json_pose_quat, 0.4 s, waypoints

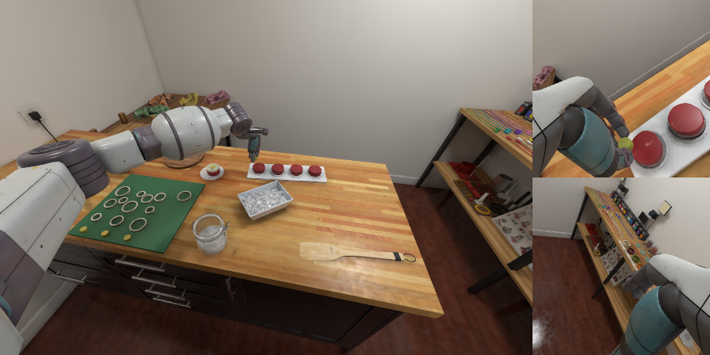R 422 -585 1307, 0 0 -100, 69 -72 0, 119, tips 21 -14 152, 30 130 154, 6 130 155. L 869 221 999, -1 0 -100, -100 -1 1, 10, tips 22 -41 153, 30 -77 155, 6 -66 154. Base. Head 12 41. Camera 149 17 1525, 74 15 -66, 20 -98 0
{"right": {"position": [0.422, -0.585, 1.307], "rotation": [0.000, 0.928, 0.372, 0.000], "gripper": 0.119, "thumb": [0.021, -0.014, 0.152], "index": [0.030, 0.130, 0.154], "middle": [0.006, 0.130, 0.155]}, "left": {"position": [0.869, 0.221, 0.999], "rotation": [0.005, 0.711, -0.703, -0.005], "gripper": 0.010, "thumb": [0.022, -0.041, 0.153], "index": [0.030, -0.077, 0.155], "middle": [0.006, -0.066, 0.154]}, "base": [0.000, 0.000, 0.000], "head": [0.202, 0.720]}

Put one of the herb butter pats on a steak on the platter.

{"right": {"position": [0.422, -0.585, 1.308], "rotation": [-0.002, 0.927, 0.374, 0.005]}, "left": {"position": [0.877, 0.203, 0.974], "rotation": [0.001, 0.710, -0.704, -0.002], "gripper": 0.000, "thumb": [0.023, -0.044, 0.152], "index": [0.030, -0.074, 0.154], "middle": [0.006, -0.065, 0.154]}}
